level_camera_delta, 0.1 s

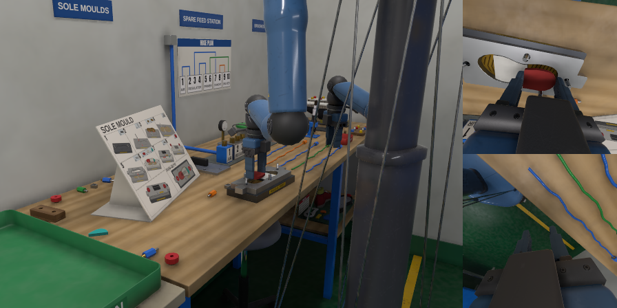R 401 364 1484, 0 100 1, -36 -1 93, 38. L 85 407 1244, 1 100 0, -59 0 -81, 61. Base. Camera 477, 0 27 96, 100 -1 0

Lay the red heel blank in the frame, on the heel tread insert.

R500500500500500500500 L500502499500500500492 B500500500
